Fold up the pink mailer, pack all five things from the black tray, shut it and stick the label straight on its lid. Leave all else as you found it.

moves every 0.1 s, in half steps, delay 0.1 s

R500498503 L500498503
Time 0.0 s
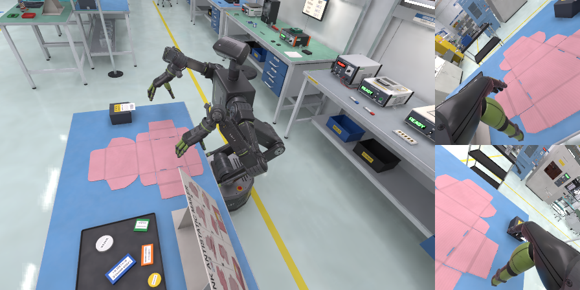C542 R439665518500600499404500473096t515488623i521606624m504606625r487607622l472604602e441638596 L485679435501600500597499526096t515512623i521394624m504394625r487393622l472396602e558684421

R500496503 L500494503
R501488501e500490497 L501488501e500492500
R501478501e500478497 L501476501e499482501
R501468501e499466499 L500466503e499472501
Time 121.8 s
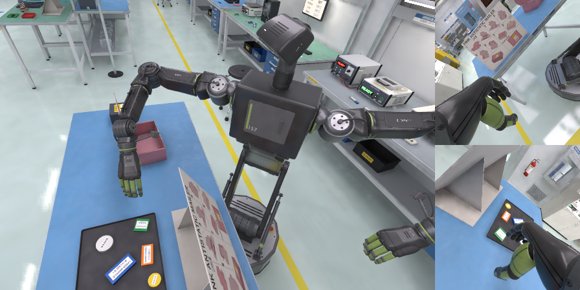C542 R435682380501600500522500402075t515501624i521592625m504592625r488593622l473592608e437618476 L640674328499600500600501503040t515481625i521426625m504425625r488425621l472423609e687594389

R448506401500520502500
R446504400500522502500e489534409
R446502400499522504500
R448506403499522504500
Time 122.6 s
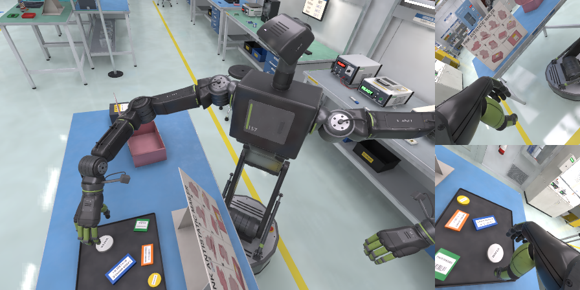C542 R416691341501600501493501400075t515501624i521592625m504592625r488593622l473591608e437633437 L640674328499600500600501503040t515481625i521426625m504425625r488425621l472423609e687594389

R494530499
R497508503
hold
hold
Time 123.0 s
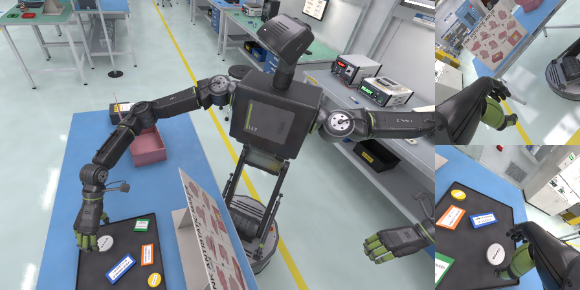C542 R415695341500600500492500400075t515501624i521592625m504592625r488593622l473591608e438635436 L640674328499600500600501503040t515481625i521426625m504425625r488425621l472423609e687594389

hold
hold
R501498502
hold
hold
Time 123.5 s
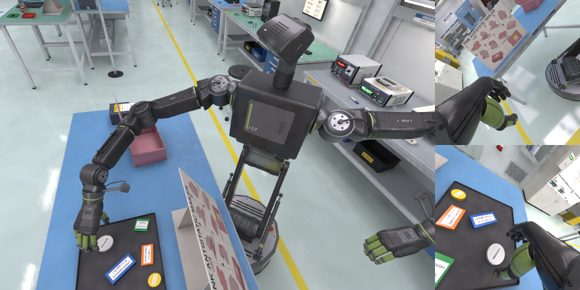C542 R415695341500600500492500400075t515501624i521592625m504592625r488593622l473591608e438635436 L640674328499600500600501503040t515481625i521426625m504425625r488425621l472423609e687594389

hold
R501518504
R501540504
R501548504
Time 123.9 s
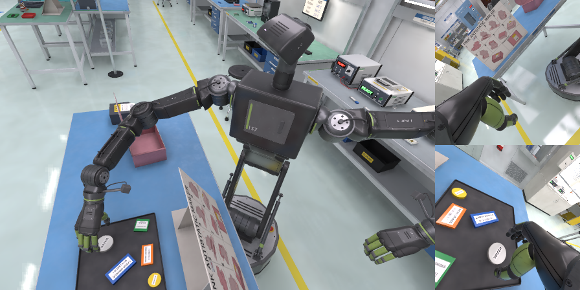C542 R416700341500600500493500400075t515501624i521592625m504592625r488593622l473591608e439637436 L640674328499600500600501503040t515481625i521426625m504425625r488425621l472423609e687594389

R501544504e506514491
R501536502
R500526502
R500514502
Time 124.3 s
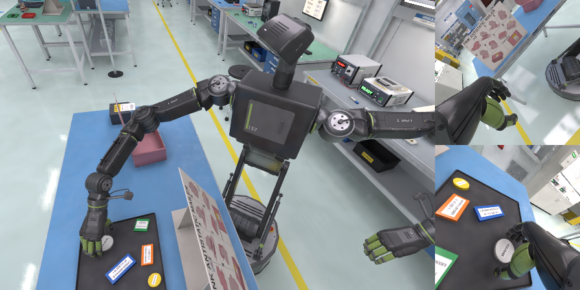C542 R416708341500600500493500400075t515501624i521592625m504592625r488593622l473591608e440640434 L640674328499600500600501503040t515481625i521426625m504425625r488425621l472423609e687594389

R500504502
hold
Rm500501501
Rt500507500i500495500m500495501r500496500l500494501
Rl500494501
Ri500495500m500495500r500496500l499496500
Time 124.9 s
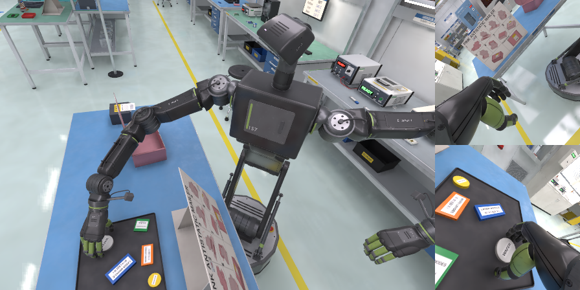C542 R416709341500600500492500400070t515505624i521590625m504591625r488591622l473587610e441640434 L640674328499600500600501503040t515481625i521426625m504425625r488425621l472423609e687594389

Rt500505500i500495500m500495500r500495500l499501499
Rt500505500i500495500m500495500l499503498
Rt500505500i500495500m500495500r500495500l499504498
Rt500504500i500495500m500495500r500495500l499508498
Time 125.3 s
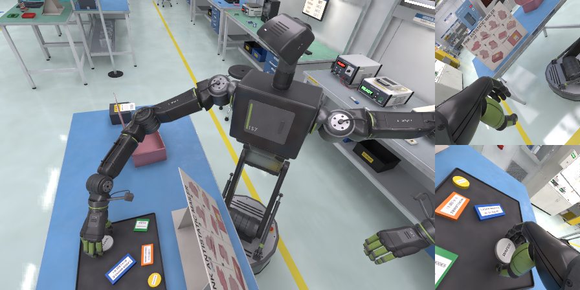C542 R416709341500600500493500400059t515511624i521584625m504586625r488585622l473582611e441640434 L640674328499600500600501503040t515481625i521426625m504425625r488425621l472423609e687594389

Rt500504500i500495500m500495500r500495500
Rt500504500i500495500m500495500r500495500
Rt500499500i499500500m500495500r500495500
Rt500501500i500499500m501500500
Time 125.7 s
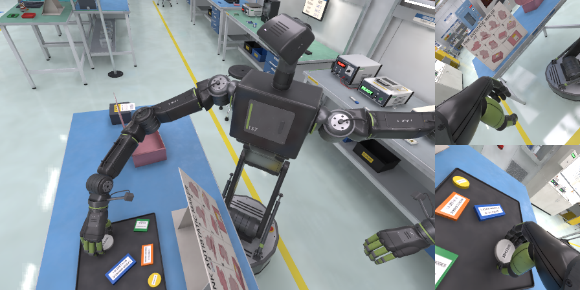C542 R416709341500600500492500400052t515513624i521580625m504582625r488579622l472590609e441640434 L640674328499600500600501503040t515481625i521426625m504425625r488425621l472423609e687594389

Rt500507500i500496500m500499500
Rt501515499i500493500m500498500
Rt501519497i500491499m500496499
Ri500491499
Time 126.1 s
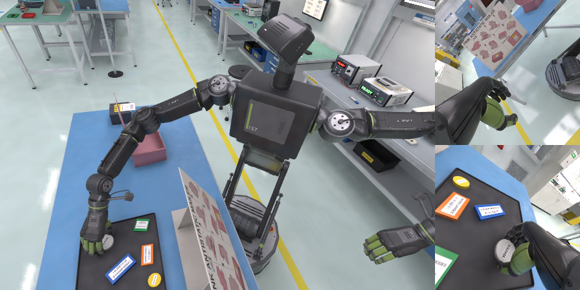C542 R416709341500600500492500400050t515516624i521580626m504582625r488577622l472590609e441640434 L640674328499600500600501503040t515481625i521426625m504425625r488425621l472423609e687594388

Ri500489498m500493499r500498500
hold
Ri499488499
hold
R501496504
R499474504
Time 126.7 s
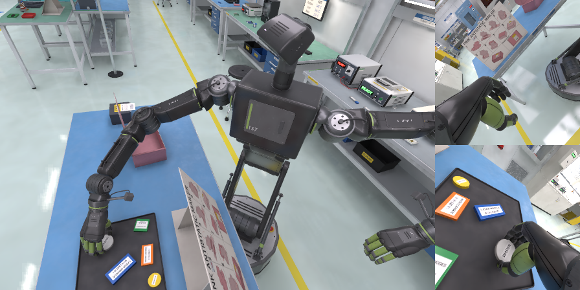C542 R416709342500600500493500400050t515516624i521580626m503581625r488575622l472590609e440640434 L640674328499600500600501503040t515481625i521426625m504425625r488425621l472423609e687594389

R500444502
R503414505
R507400514500498500500
R519412540500490498500
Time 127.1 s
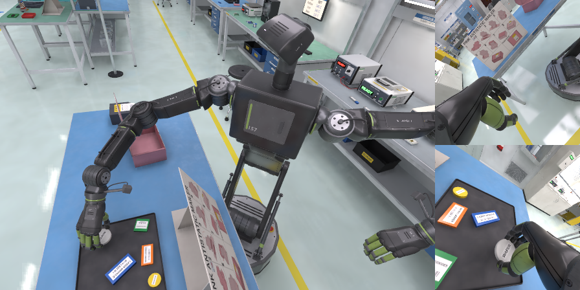C542 R416693343499600500493500400050t515516624i521580626m503581625r488575622l472590609e437633439 L640674328499600500600501503040t515481625i521426625m504425625r488425621l472423609e687594389

R535432568500484498500
R545460587500482498500e487464594
R550484597500478498500e495464598
R552494599500478498500
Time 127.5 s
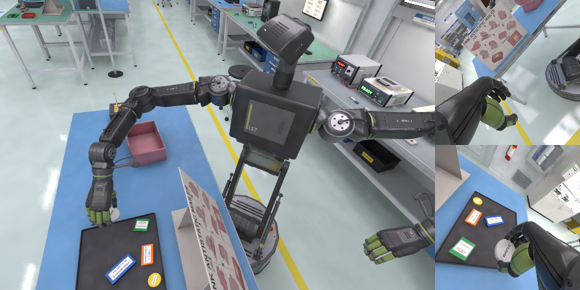C542 R425683360499600500507500400050t515516624i521580626m503581625r488575622l472590609e434626458 L640674328499600500600501503040t515481625i521426625m504425625r488425621l472423609e687594389

R551496601500478498500
R549494603500478498500
R547494604500478498500
R540496605500480498500
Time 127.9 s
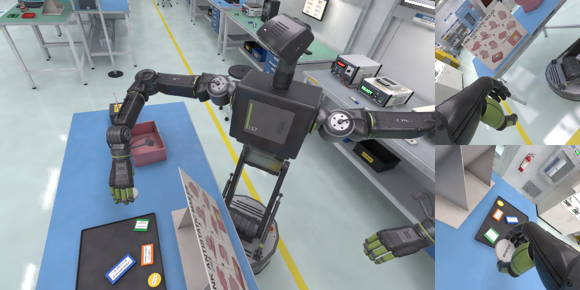C542 R436682382499600500523500403050t515516624i521580626m503581625r488575622l472590609e437616478 L640674328499600500600501503040t515481625i521426625m504425625r488425621l472423609e687594389

R533498607500484498500
R527498608500486498500
R522498610500486498500
R517498609500488498500e551448568
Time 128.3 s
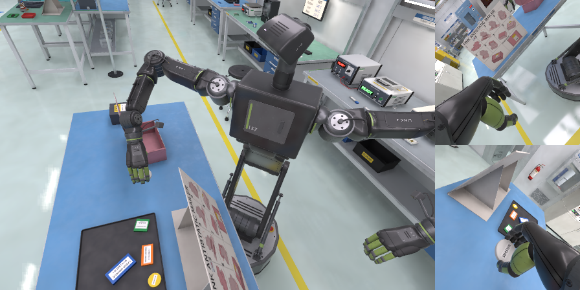C542 R442681405499600500534500406050t515516624i521580626m503581625r488575622l472590609e446602494 L640674328499600500600501503040t515481625i521426625m504425625r488425621l472423609e687594389

R510500610500490498500
R502500608500492498500
R492500607500494500500
R480500606500494500500
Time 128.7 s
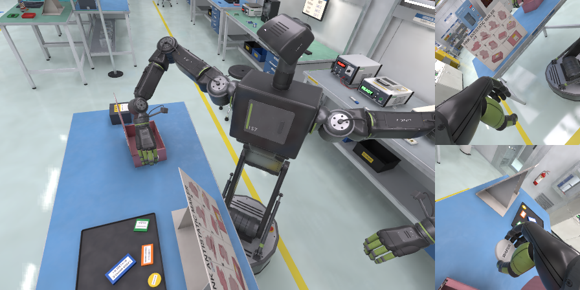C542 R443681429500600499540500408050t515516624i521580626m503581625r488575622l472590609e459595508 L640674328499600500600501503040t515481625i521426625m504425625r488425621l472423609e687594389

R472500604
R461500600
R454500596
R450500593
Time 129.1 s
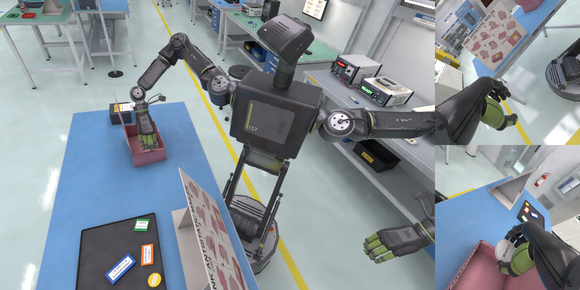C542 R435681452500600499541499409050t515516624i521580626m503581625r488575622l472590609e468594516 L640674328499600500600501503040t515481625i521426625m504425625r488425621l472423609e687594389

R449502592
R448502594
R449506589t500517498m501494499
R460528572
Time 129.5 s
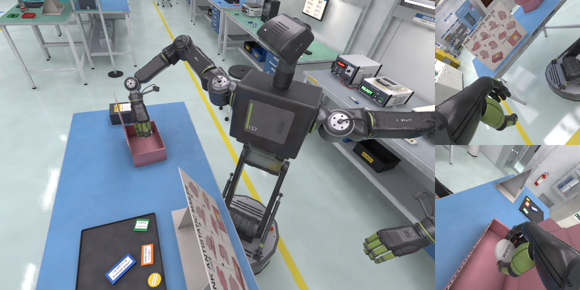C542 R424682472500600499541499409050t515516624i521580626m504581625r488575622l472590609e470598518 L640674328499600500600501503040t515481625i521426625m504425625r488425621l472423609e687594389

R471556553502498500500
R483576527e477552492
R492584506502500500500e476548488
R499580498e477540486
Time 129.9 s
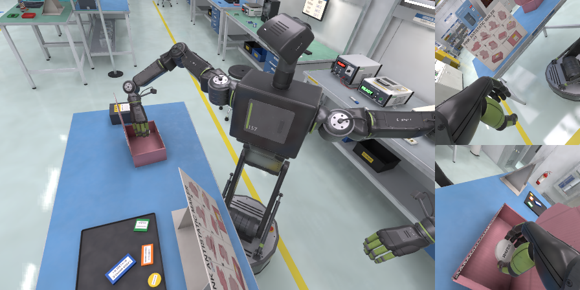C542 R420697480500600499542499409050t514515624i521580626m504581625r488575622l472590609e465608516 L640674328499600500600501503040t515481625i521426625m504425625r488425621l472423609e687594388

R500568498e484542488 Le500498502
R500548498e493538494
R500534498e499530498
R500516498e499510498
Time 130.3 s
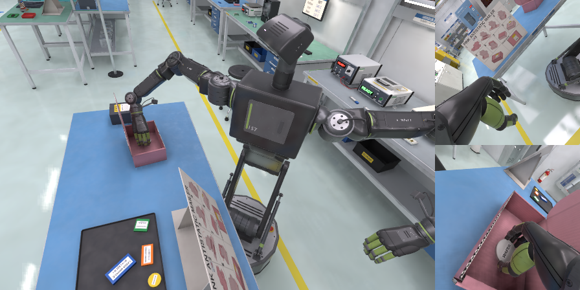C542 R420708480500600500542500409050t514515624i521580626m504581625r488575622l472590609e463614514 L640674328499600500600501503040t515481625i521426625m504425625r488425621l472423609e687594388

Re497500497
hold
R500506500
R498500500
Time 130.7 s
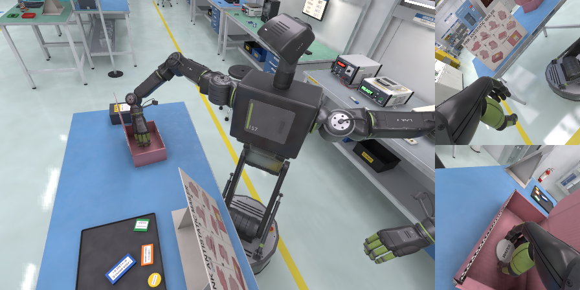C542 R420709480500600500542500409050t514515625i521579626m504581625r488575622l472590609e463615514 L640674328499600500600501503040t515481625i521426625m504425625r488425621l472423609e687594388

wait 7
Rt501517497i500491499m500495499
Rt501508499i500495500m500498500
Rt500499500i500501500m500501500
Rt500497500i500502500m500502500r500503500l500502499
Rt500496500i500504500m500504500r500505500l500504498
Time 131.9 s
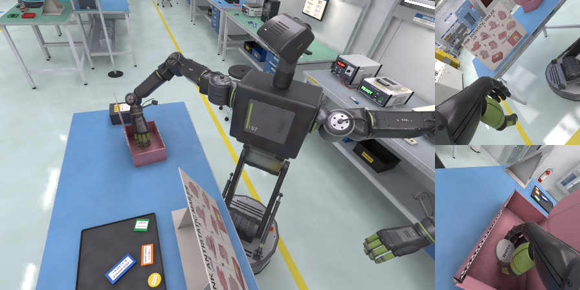C542 R420709480500600500542500409051t515514624i521580626m504582625r488575622l472590609e463615514 L640674328499600500600501503040t515481625i521426625m504425625r488425621l472423609e687594388

Rt500488500i500511500m500511500r500515500l500508497
Rt500487500i499512500m500512500r500514500l500507497
Rt500487499i499511499m500511499l499504499
R500498498t500496500i500502500m500508500l500498501
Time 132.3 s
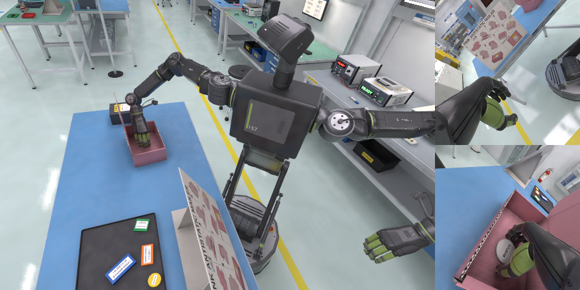C542 R420709480500600500542500409074t515503625i521592626m504591625r488589622l473595607e463615514 L640674328499600500600501503040t515481625i521426625m504425625r488425621l472423609e687594388

R500482498t500501500i500498500
R500458498t500504500m500497500l500498501
R502432499i500498500m500494500
R502408499m500494500
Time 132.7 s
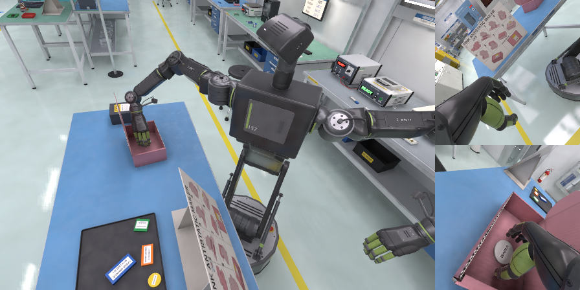C542 R420703480500600500542500409076t515503624i521591626m504595625r488591622l473593608e466611516 L640674328499600500600501503040t515481625i521426625m504425625r488425621l472423609e687594388

R507400487i500499500
R518408467m500498500
R533436442
R545468418
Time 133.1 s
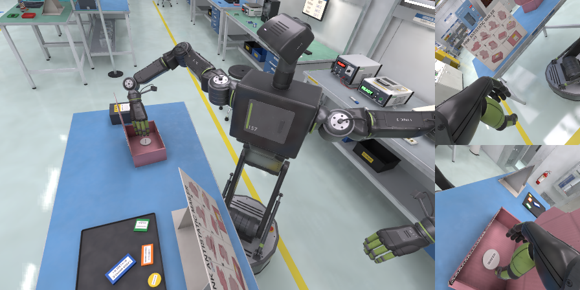C542 R423683475499600500542500409072t515504624i521590626m504591625r488591622l472592608e472602520 L640674328499600500600501503040t515481625i521426625m504425625r488425621l472423609e687594388

R554488406
R557496403
R556496405
R554496404
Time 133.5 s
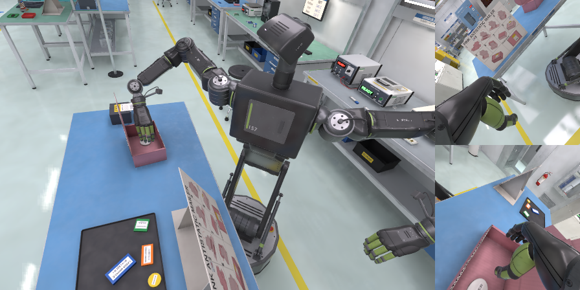C542 R435681456500600501542501409072t515504624i521590626m504590625r488591622l472592608e471599519 L640674328499600500600501503040t515481625i521426625m504425625r488425621l472423609e687594388

R551496403499496498500
R546498398499492498500
R535500397500488500500
R526500395500480500500
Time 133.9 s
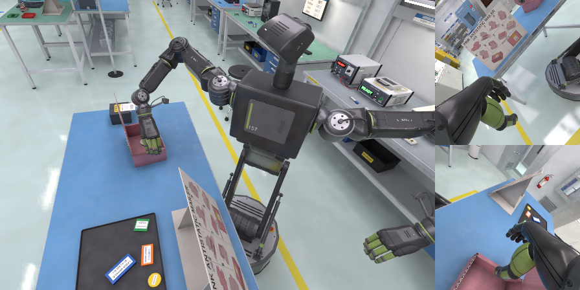C542 R446680434500600500545500411072t515504624i521590626m504590625r488591622l472592608e461599511 L640674328499600500600501503040t515481625i521426625m504425625r488425621l472423609e687594388

R514500392498472500500
R504502392498468500500
R497502394500466500500
R495502396500464502500
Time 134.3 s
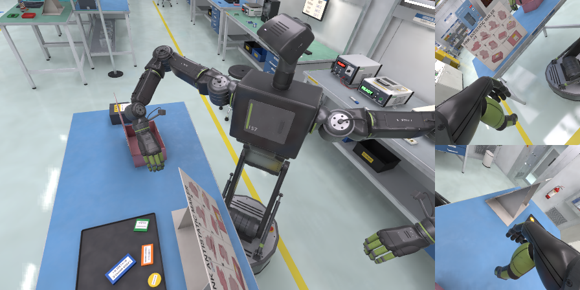C542 R449681411501600500563500423072t515504624i521590626m504590625r488591622l472592608e444608493 L640674328499600500600501503040t515481625i521426625m504425625r488425621l472423609e687594388

R493502404500462502500
R491504411500462500500
R489504419498464500500
R488502425498462500500
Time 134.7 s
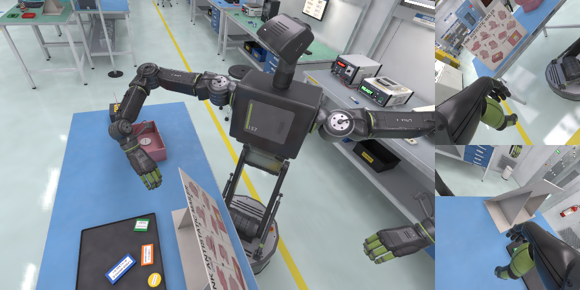C542 R447682390500600501582500443072t515504624i521590626m504590625r488591622l472592608e435618470 L640674328499600500600501503040t515481625i521426625m504425625r488425621l472423609e687594388

R488504433500462502500
R487504435500462502500
R487504437500464502500
R486506441500464500500
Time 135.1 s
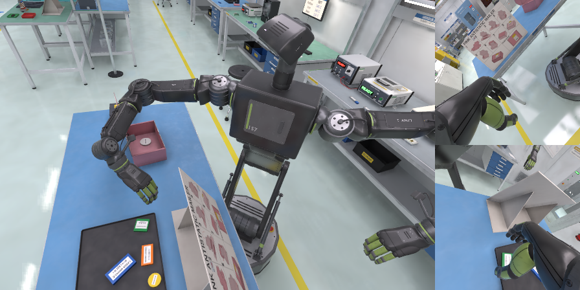C542 R444683375500600500595500469072t515504624i521590626m504590625r488591622l472592608e434624448 L640674328499600500600501503040t515481625i521426625m504425625r488425621l472423609e687594388

R487518443500464500500e515514397
R489536444498464501500e523516397
R494548459500472502500e526520418
R501552480500486502500
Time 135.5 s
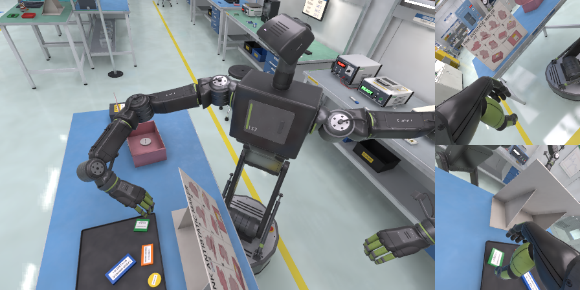C542 R442689362501600500600499496072t515504624i521590626m504590625r488591622l472592608e439628427 L640674328499600500600501503040t515481625i521426625m504425625r488425621l472423609e687594388

R501538496
R499516504
hold
R500498502500498500500
